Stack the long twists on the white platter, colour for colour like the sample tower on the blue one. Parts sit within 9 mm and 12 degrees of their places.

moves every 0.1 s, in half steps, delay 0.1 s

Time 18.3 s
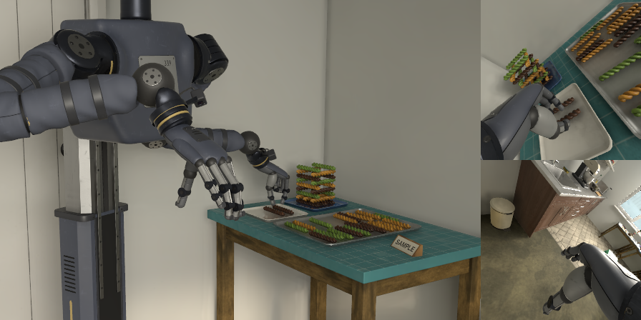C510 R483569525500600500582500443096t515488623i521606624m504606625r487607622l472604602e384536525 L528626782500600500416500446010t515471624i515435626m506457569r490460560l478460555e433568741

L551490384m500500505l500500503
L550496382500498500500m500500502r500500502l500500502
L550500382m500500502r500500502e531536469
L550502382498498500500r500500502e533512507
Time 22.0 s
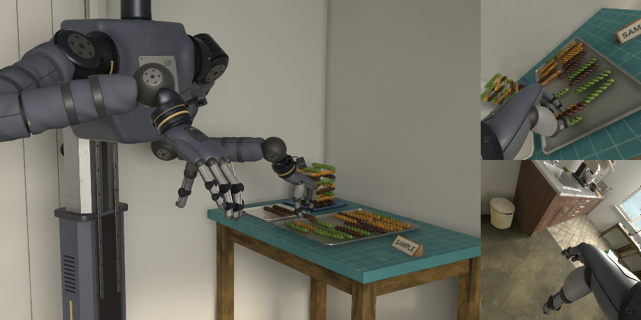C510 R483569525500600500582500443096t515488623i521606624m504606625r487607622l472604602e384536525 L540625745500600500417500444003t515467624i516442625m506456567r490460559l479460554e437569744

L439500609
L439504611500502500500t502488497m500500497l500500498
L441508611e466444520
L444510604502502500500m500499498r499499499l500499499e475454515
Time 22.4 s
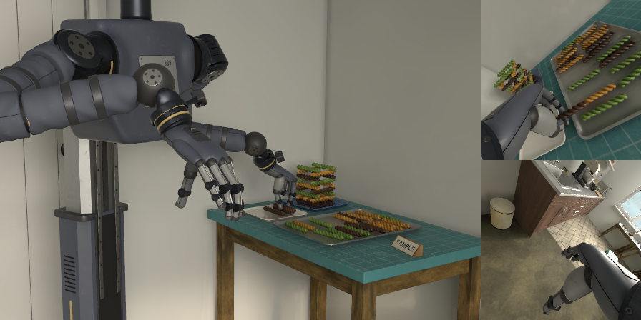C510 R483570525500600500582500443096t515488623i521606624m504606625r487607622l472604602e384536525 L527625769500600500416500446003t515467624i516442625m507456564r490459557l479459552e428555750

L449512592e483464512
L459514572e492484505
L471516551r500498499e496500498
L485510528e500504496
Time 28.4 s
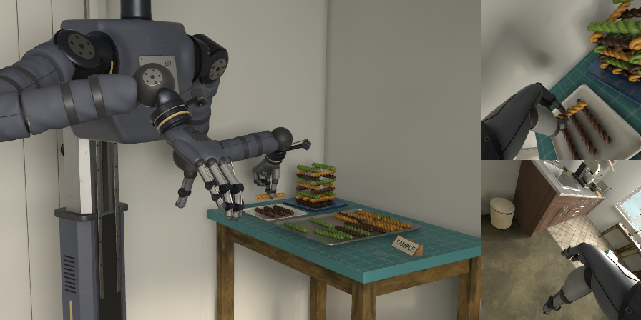C510 R483569525500600500582500443096t515488623i521606624m504606625r487607622l472604602e384536525 L520624801500600500547499412003t515466624i516441626m507455563r490457556l478459551e463583737

hold
hold
hold
hold
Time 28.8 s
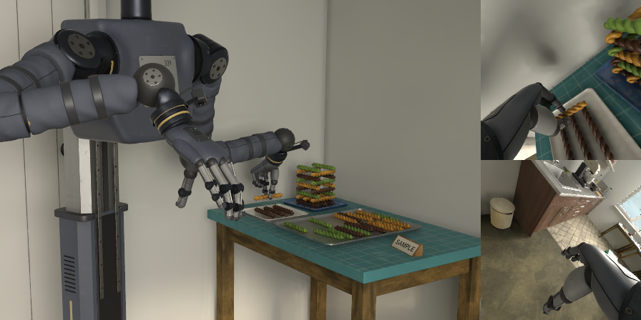C510 R483570524500600500582500443096t515488623i521606624m504606625r487607622l472604602e384536525 L519625802500600499553499416003t515466624i516441626m507455563r490457555l478459551e464583737

hold
L500518502
L498534502
L500532500502500500500
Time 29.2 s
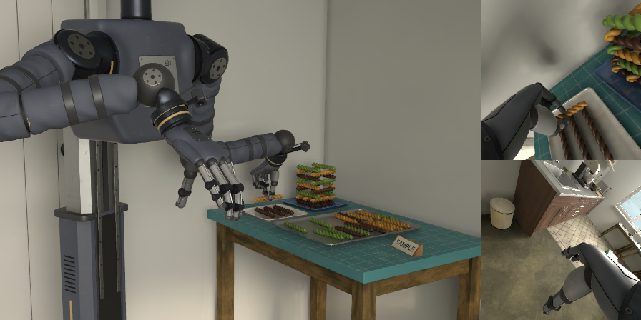C510 R483570525500600500582500443096t515488623i521606624m504606625r487607622l472604602e384536525 L519629802500600499553499415003t515466624i516441626m507455563r490457555l478459551e464583737

L500520500t501492497i501508497
L500512500t500497499i500503499
L500506500t500501500i500499500
Lt500502500i500498500
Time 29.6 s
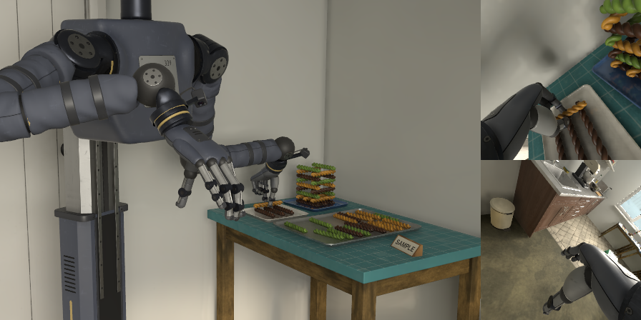C510 R483570525500600500582500443096t515488623i521606624m504606625r487607622l472604602e384536525 L519632802500600501553500415004t515467624i516440626m507455563r490457555l478459551e464584736

L500498500t500503500i500497500
L500484500t500504500i499496500
L504466500500502500500t500503500m500500501e495492513
L527460491500518500500m500500502r500501502l501502503e498488518
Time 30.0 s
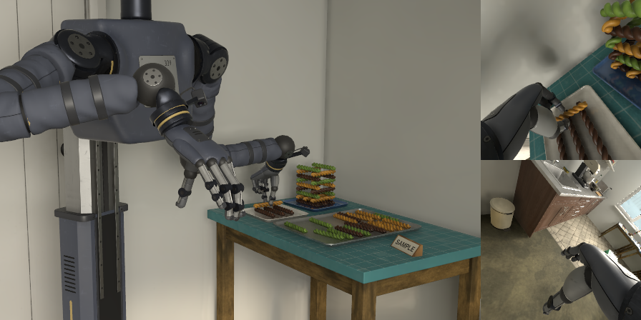C510 R483570525500600500582500443096t515488623i521606624m504606625r487607622l472604602e384536525 L519628802500600501553500415010t515471624i516436626m507455563r490457555l478459551e464583737

L556464480500534500500m500501507r500502506l501502505
L586478473500548500500m500501505r500502504l500501504
L605492467498556500500m500502505r500502506l500500502
L613502464498558500500m500501504r500501505l500500502e534490521
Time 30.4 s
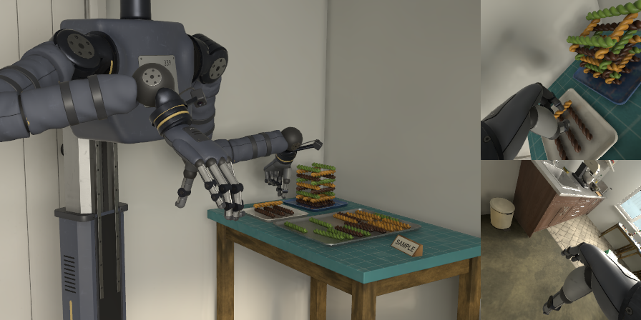C510 R483570524500600500582500443096t515488623i521606624m504606625r487607622l472604602e384536525 L536623797500600500522500403010t515471624i515435626m507457569r490459561l478460555e467581740

L613506462500558500500e536488520
L611510463500558500500r500500502e540486518
L613512464500560498500m499500502r500500501l500500502e544484518
L613514464500560498500m499499502r500500501e548484517
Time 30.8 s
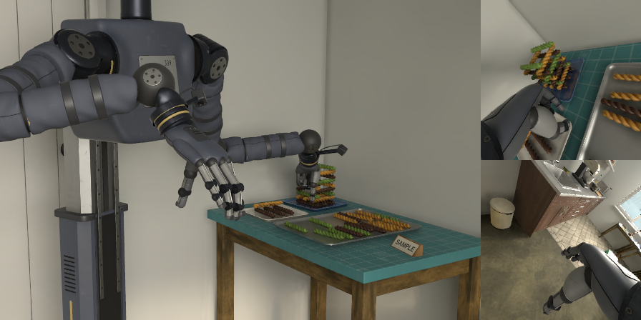C510 R483569525500600500582500443096t515488623i521606624m504606625r487607622l472604602e384536525 L560625788499600500478500402010t515471624i515435626m507458572r490460565l478461558e476578744

L611514465500558498500e554482515
L605514465500558498500m500499501l501500501e554480515
L595514470500558498500
L576512476500552498500
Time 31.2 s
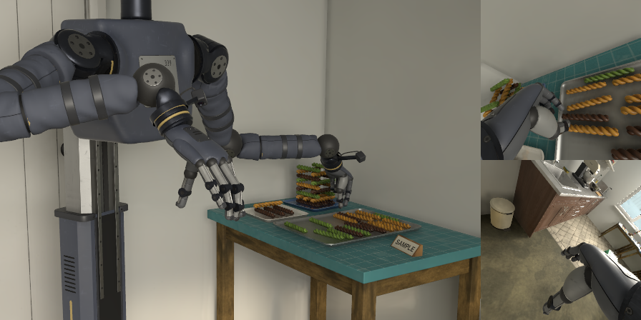C510 R483570525500600500582500443096t515488623i521606624m504606625r487607622l472604602e384536525 L583628781499600501439500421011t515471624i515435626m506457574r490460566l479461559e488574747

L555510482498542498500
L527506491498524498500
L508502499500508498500
hold
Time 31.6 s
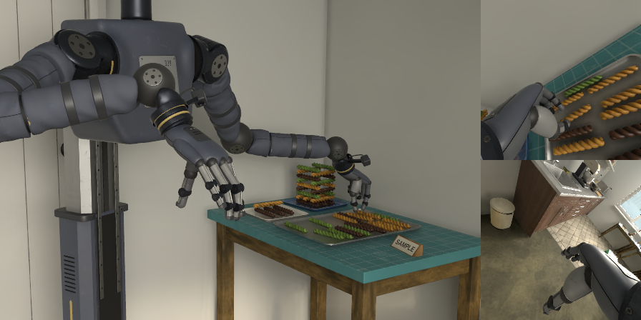C510 R483569525500600500582500443096t515488623i521606624m504606625r487607622l472604602e384536525 L591629778500600500424500435011t515471624i515435626m506457574r490460566l479461559e493571749

L498500500
hold
hold
L500514500
L500528498
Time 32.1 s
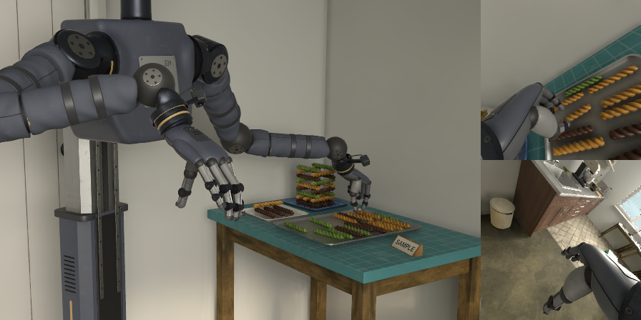C510 R483570525500600500582500443096t515488623i521606624m504606625r487607622l472604602e384536525 L591630778501600500424500435011t515471624i515435626m506457574r490460566l479461559e493571748

L500530498
L500524498t500496500i500505500
L500514500i500506500
L500506500t500496500i501507499
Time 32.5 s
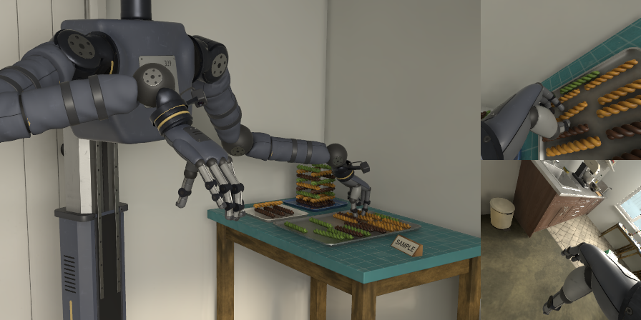C510 R483570525500600500582500443096t515488623i521606624m504606625r487607622l472604602e384536525 L590636778500600500424500435008t515469624i515438626m506457574r490460566l479461559e494573747

Lt500496500i501507499
L500502500t500499500i501503499
L500486500t500495498i501506498m500500499r500500499
L494470501500498502500t501491497i502510497m500500497r500500497l500500497
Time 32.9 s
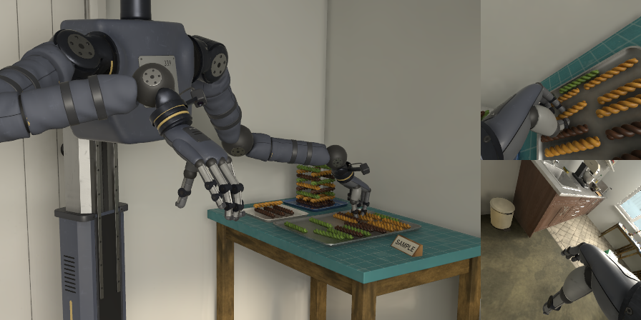C510 R483570525500600500582500443096t515488623i521606624m504606625r487607622l472604602e384536525 L590635778500600500424500435005t515468625i516441626m506456574r490460566l479461559e493572747

L473462507500484502500t501488496i501511496
L445466514500466500500t501489497m500500497r500500497l501500497
L419472518500452500500m500500497r500500497l501499498
L404476522500444500500m500500497l501499498
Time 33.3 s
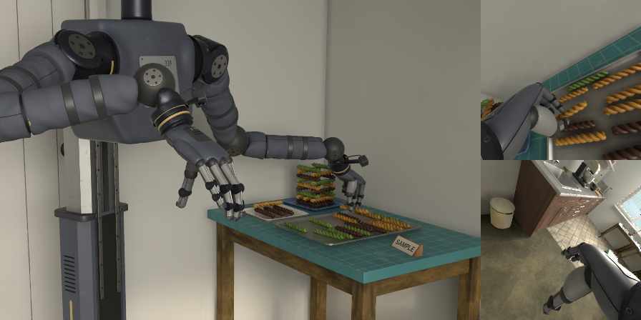C510 R483570525500600500582500443096t515488623i521606624m504606625r487607622l472604602e384536525 L582628780500600500437500423003t515467624i516443625m506456571r490460562l479461556e485575747

L396482525500442500500t501489497m500500497r500500497l500500498e440520486
L394488527500440500500m500500497l500500498e446516483
L394490527500440502500m500500497r500499497l500500498e454518479
L396492525500440502500e459518476
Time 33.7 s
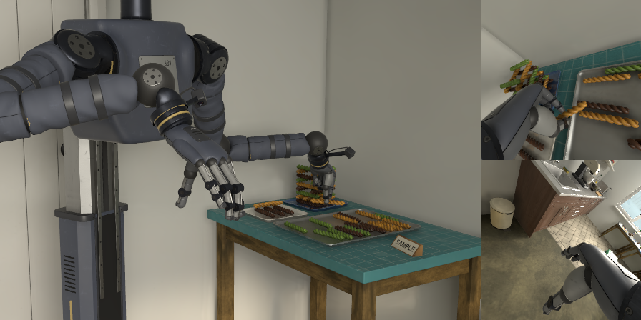C510 R483569525500600500582500443096t515488623i521606624m504606625r487607622l472604602e384536525 L560624786501600500475500403003t515467624i516442625m506456567r490460559l479460553e473579743

L396494525500440502500m500500497r500499498l500499498e464516478
L396498525498440502500e468514477
L400502522498440500500m500499498r499499499e475514476
L410504521500442500500e486512477
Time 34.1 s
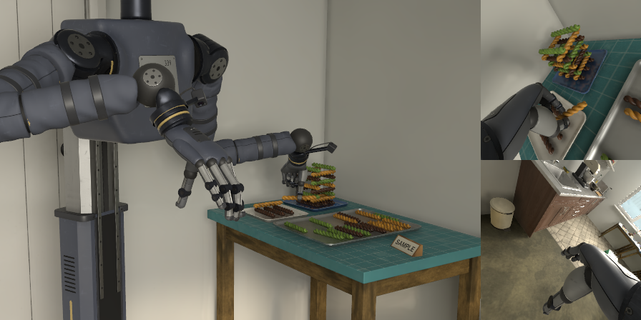C510 R483570525500600500582500443096t515488623i521606624m504606625r487607622l472604602e384536525 L538623791501600500520500402003t515467624i516442625m506456564r490459557l478459551e465582738

L429510515500448502500e498510482
L451514511500458502500m500500499r500499499l500499500
L475510507500476502500
hold
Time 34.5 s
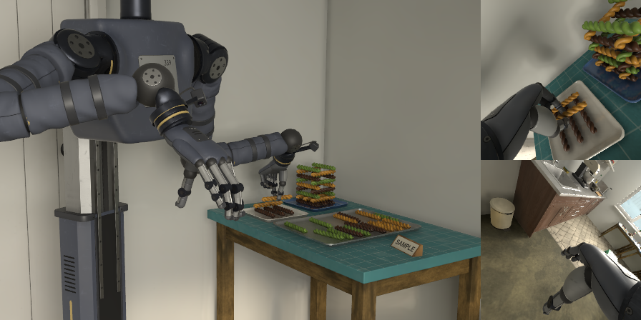C510 R483570525500600500582500443096t515488623i521606624m504606625r487607622l472604602e384536525 L524625795501600500552500415003t515467624i516442625m506455563r490458556l478458551e465584735

L500500500500498502500
hold
hold
hold
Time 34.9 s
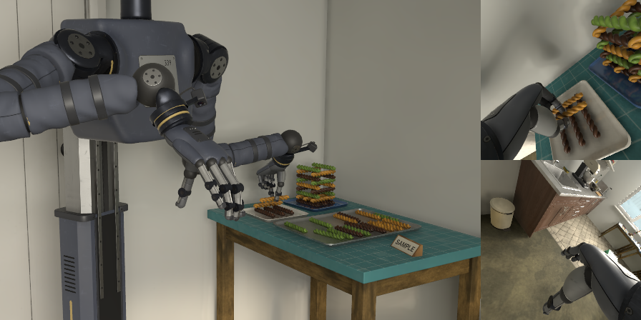C510 R483570525500600500582500443096t515488623i521606624m504606625r487607622l472604602e384536525 L524625795500600500554500416003t515467624i516442625m506455563r490458556l478458551e466584735

L500500500
L500510500
L500526500
L500532500500500498500
L498526500
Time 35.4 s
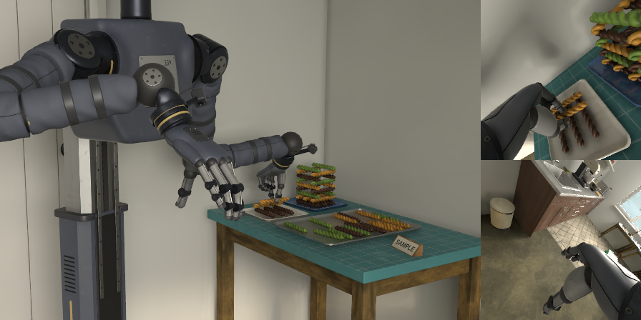C510 R483570525500600500582500443096t515488623i521606624m504606625r487607622l472604602e384536525 L524629795500600500553500415003t515467624i516442625m506455563r490458556l478458551e466585734

L500516500t501494499i501505499
L500508500t501500500i500501500
L500502500t500502500i500499500
Lt500503500i500497500
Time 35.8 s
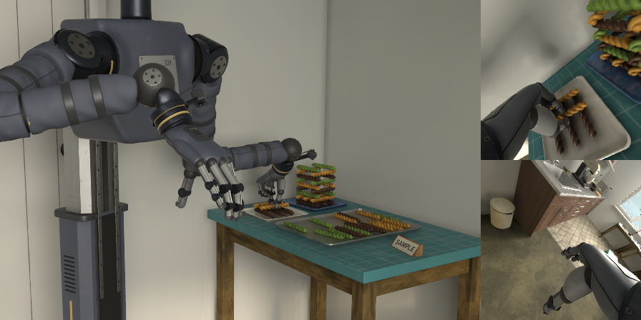C510 R483570524500600500582500443096t515488623i521606624m504606625r487607622l472604602e384536525 L524631795501600500553500415005t515468624i516442626m506455562r490458556l478458551e466585733

L500492500t500503500i500496500
L500474500
L512462499500508500500t500501500i499497500m500501503r500501502l500501502
L536462496500524500500i499497500m500501504r500501504
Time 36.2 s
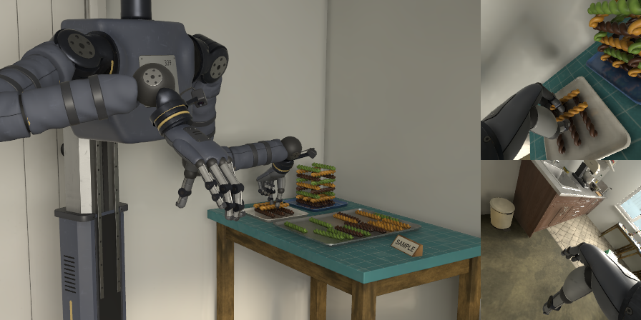C510 R483570525500600500582500443096t515488623i521606624m504606625r487607622l472604602e384536525 L524628795501600500553500415010t515471624i516438626m506455563r490458556l478458551e466584734

L562472494500540500500m500501508r500503505l501502505
L584484494500548500500r500501506l501501503e519484530
L596496492500552500500e527482531
L600502492500554500500m500500502r500499503l501501503e533482527
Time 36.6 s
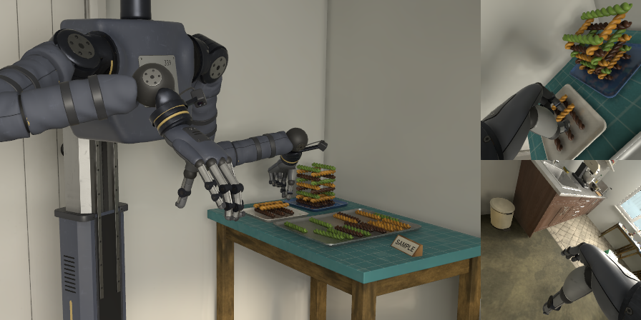C510 R483570524500600500582500443096t515488623i521606624m504606625r487607622l472604602e384536525 L538623793500600500525500403011t515471624i515435626m507457570r490460563l479460556e470581740

L599504490500556500500m500500502r500500502e537482524
L598506490500556500500m500500502r500500502e539482524
L598510490498554498500m500500502l500500502e540480522
L598512490498554498500m500500502
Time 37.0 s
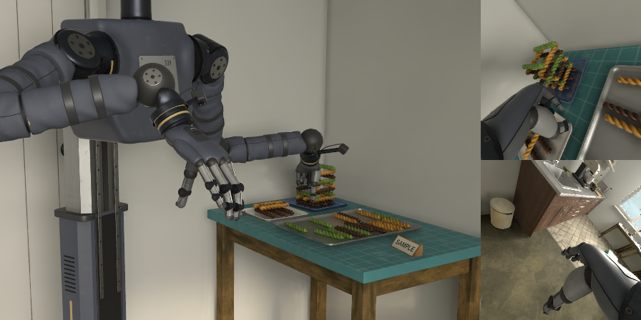C510 R483570525500600500582500443096t515488623i521606624m504606625r487607622l472604602e384536525 L560624791499600500484500401011t515472624i515435626m507457572r490460566l479461558e479577745

L598512490500556498500
L599512490500556498500
L596512490500554498500
L590512491500554498500
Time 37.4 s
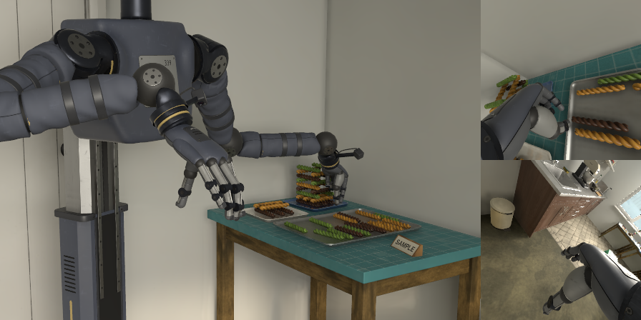C510 R483569525500600500582500443096t515488623i521606624m504606625r487607622l472604602e384536525 L581627788499600500446499416011t515472624i515435626m507457574r490460566l479461560e491571749

L576512492500552498500
L558510496500544498500
L536506498500530498500
L516502498500514498500
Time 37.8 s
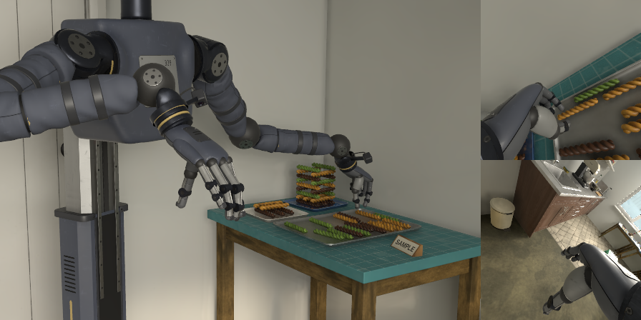C510 R483570525500600500582500443096t515488623i521606624m504606625r487607622l472604602e384536525 L596629787499600500420499440011t515471624i515435626m507457574r490460566l479461560e501566750

hold
hold
hold
L498514500500502500500
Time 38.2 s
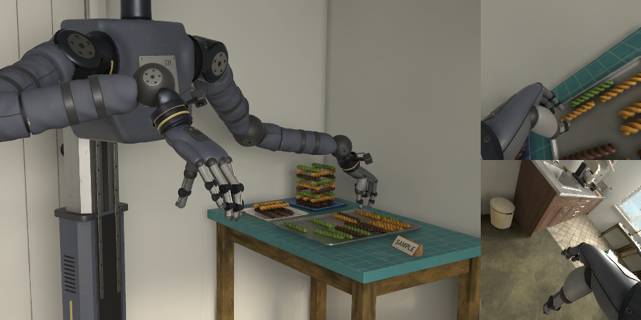C510 R483570525500600500582500443096t515488623i521606624m504606625r487607622l472604602e384536525 L597630787500600500418500443011t515471624i515435626m507457574r490460566l479461560e501566750

L498526500
L500530500500502500500
L502524500t500496500i501505500
L500516500t500495500i501506500
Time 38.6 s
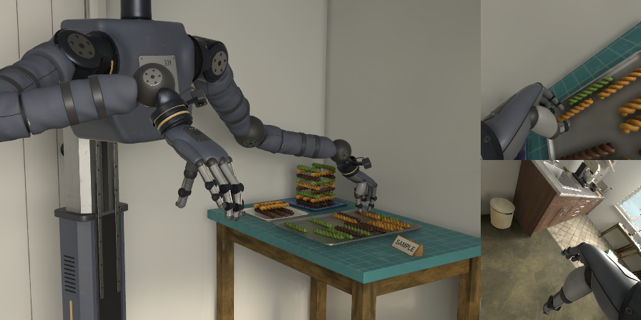C510 R483569525500600500582500443096t515488623i521606624m504606625r487607622l472604602e384536525 L597635787500600500417500444011t515471624i515435626m507457574r490460566l479461560e503567748

Li501506500
L498504498t500496500i501506500
L498500498t500499499i500503499
L498486500t500495498i500507497m500500499r500500499l500500499
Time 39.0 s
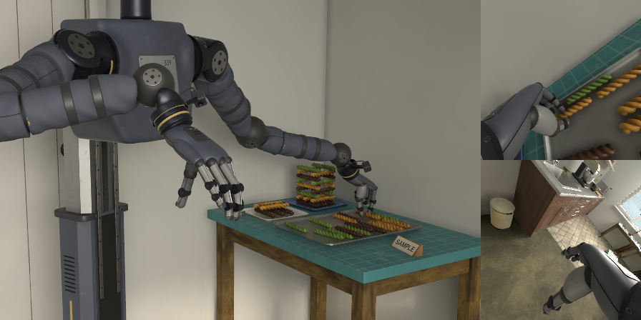C510 R483570524500600500582500443096t515488623i521606624m504606625r487607622l472604602e384536525 L597635787500600500417500444004t515467625i516440626m507457574r490460566l479461560e503567748

L496470500500498500500t501490497i501510496m500500497r500500497l500500497
L476464498500484500500t501488497i502510497l501500497
L449468497500468500500m500500497r500500497
L425474497500456500500i502510497m500500497r500500497l501499498
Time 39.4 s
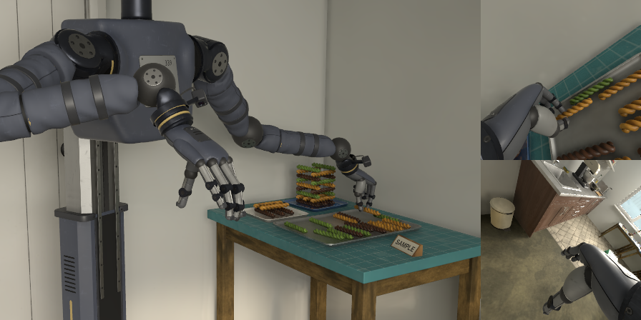C510 R483570525500600500582500443096t515488623i521606624m504606625r487607622l472604602e384536525 L593630786500600500422500437002t515466624i516442625m507457571r490460563l479461557e496568750

L413478499500448500500m500500497l500500498
L407484499500444500500i501511496m500500497r500500497l500500498e434530487
L405488498500444500500m500500497r500500497l500500498e440528482
L405490498500444502500e447528477
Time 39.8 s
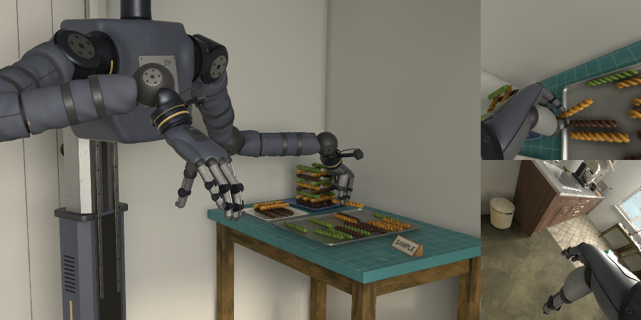C510 R483570525500600500582500443096t515488623i521606624m504606625r487607622l472604602e384536525 L574625786501600500451501413002t515466624i516442625m507456568r490460560l479461554e481575747

L405492498498444502500m500500497r500499497l500499498e455526472
L405494496498444500500e459524470
L405496496500444502500e461522470
L405498498500444502500m500499498r499499499l500499499
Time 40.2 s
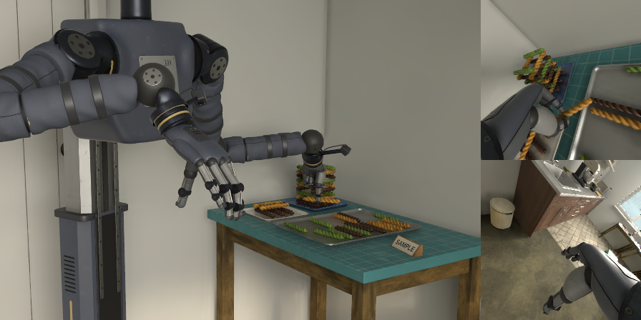C510 R483569525500600500582500443096t515488623i521606624m504606625r487607622l472604602e384536525 L554623786501600500491500400002t515466624i516442625m507456565r490459557l479460552e471580741

L407498497498444502500
L411502495498446502500
L419506496500446502500r500498499
L437510496500452502500
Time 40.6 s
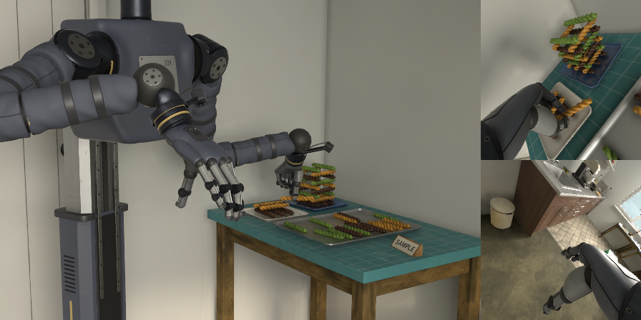C510 R483570525500600500582500443096t515488623i521606624m504606625r487607622l472604602e384536525 L534623786501600500532500405003t515466624i516442625m507455563r490458556l478459551e465585734

L455514496498460500500
L478510498498476500500
hold
L500500502500500502500
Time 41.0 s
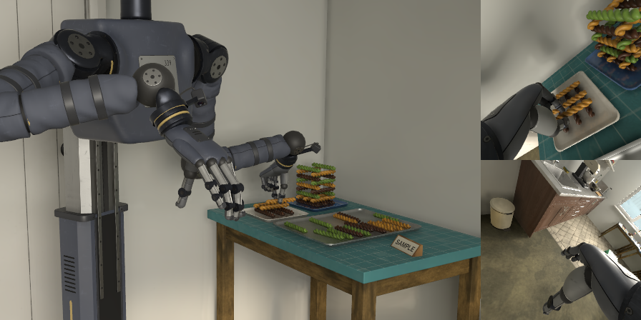C510 R483570525500600500582500443096t515488623i521606624m504606625r487607622l472604602e384536525 L526625785501600500554499416003t515466624i516442625m507455563r490457556l478459551e466587731

hold
L500502500
L500518500e496498502
L500532500
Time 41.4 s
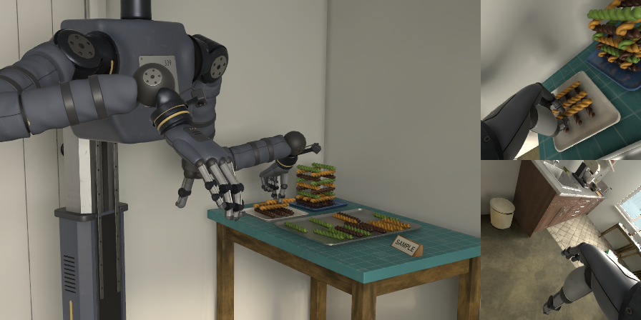C510 R483569525500600500582500443096t515488623i521606624m504606625r487607622l472604602e384536525 L526626785500600500554500416003t515466624i516442625m507455563r490457556l478459551e466586731

L500530500
L502522498t500492498i501507498
L500512500t500497499i500503499
L500504500t500501500i500499500
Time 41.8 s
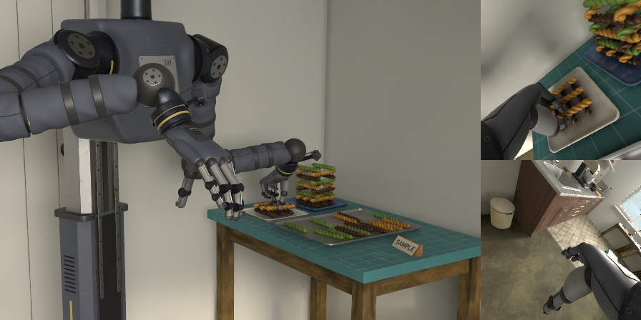C510 R483570525500600500582500443096t515488623i521606624m504606625r487607622l472604602e384536525 L526631785500600500553500416003t515467624i516442625m507455563r490457556l478459551e466587730

Lt500502500i500498500
L500498500t500503500i499497500
L500484500t500503500i499497500
L500466500500504500500i499497500m500500501
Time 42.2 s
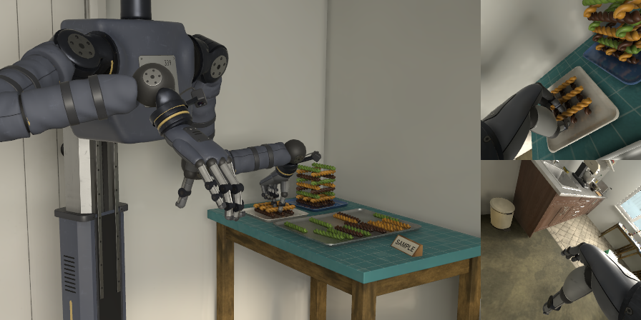C510 R483570525500600500582500443096t515488623i521606624m504606625r487607622l472604602e384536525 L526630785500600500553500415008t515470624i515438626m507455563r490457556l478459551e466587730

L503462492500518500500i500497500m500502504r500501502l500501504
L506468479500532500500m500501507r500502506l500501503
L510480463500546500500m499500505r500501504l501502506
L515488452500554500500m499500503r500502506l501501504e446488505
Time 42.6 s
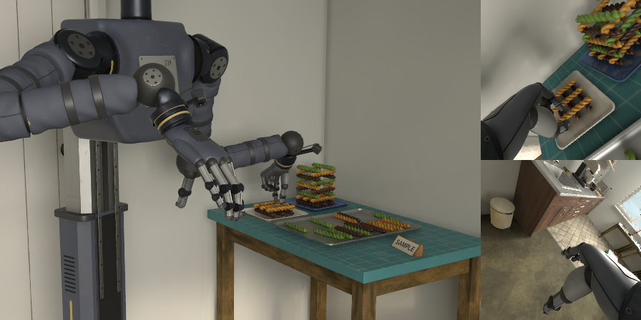C510 R483570525500600500582500443096t515488623i521606624m504606625r487607622l472604602e384536525 L527623781500600500533500406010t515471624i515435626m507457569r490458560l478460555e459585731

L516498444500556500500m500500502r500501505l501501504e444484508
L516502444500556500500m500500502r500502503e447480509
L517506446500556500500m500500502r500500502e449466529
L517508446498558500500m500500502l500500501e453460537
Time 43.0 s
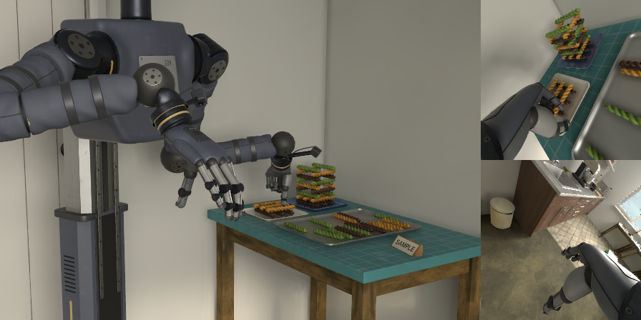C510 R483570524500600500582500443096t515488623i521606624m504606625r487607622l472604602e384536525 L531624769500600501492501400010t515471624i515435626m506457571r490460565l479461559e448580735

L517510446498558500500m500500502e459466528
L517512446498556498500m500500502e466470522
L517512446500556498500m500500502
L517512448500556500500
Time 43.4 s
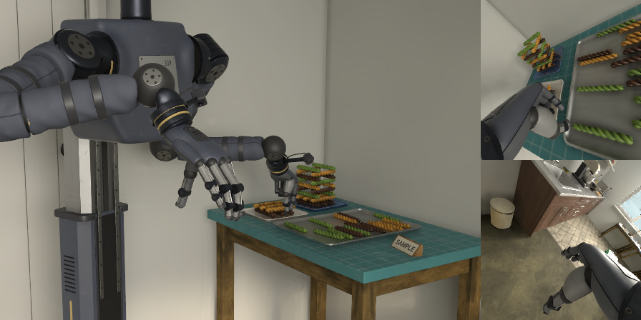C510 R483570525500600500582500443096t515488623i521606624m504606625r487607622l472604602e384536525 L534626757500600500450500413010t515471624i515435626m506457573r490460566l478461560e441573740

L515514452500556500500e482474520
L514514456498556498500e486474522
L511512465498550498500e491470529
L507508473500540500500
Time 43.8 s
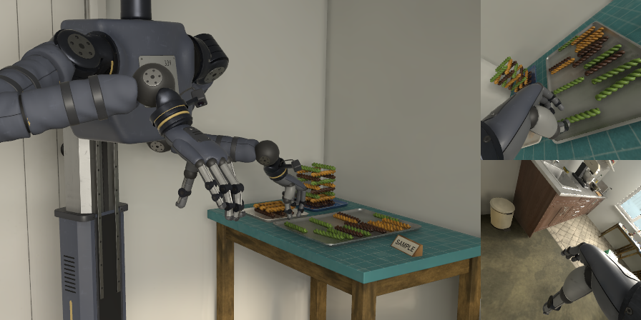C510 R483570525500600500582500443096t515488623i521606624m504606625r487607622l472604602e384536525 L537629747500600500420500440010t515471624i515435626m507457574r490460566l479461560e438568746

L503504486500524500500
hold
hold
L500500502
